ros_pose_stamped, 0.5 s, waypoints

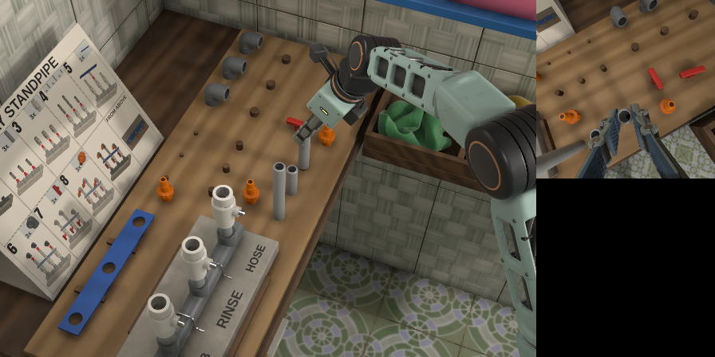R 630 -216 129, 43 1 -90, 3 -100 1, 20. Base. Camera 83 552 1156, 40 -48 -78, -77 -64 0
pose: {position: {x: 0.6297, y: -0.2158, z: 0.1287}, orientation: {x: -0.975, y: -0.015, z: -0.221, w: 0.000}}
gripper: {position: 0.0202}
base: {forward: 0.0000, left: 0.0000, turn_left: 0.000}

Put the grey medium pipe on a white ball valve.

pose: {position: {x: 0.6371, y: -0.1658, z: 0.2197}, orientation: {x: -0.974, y: -0.062, z: -0.218, w: 0.014}}
gripper: {position: 0.0003}
base: {forward: -0.0001, left: -0.0002, turn_left: 0.000}
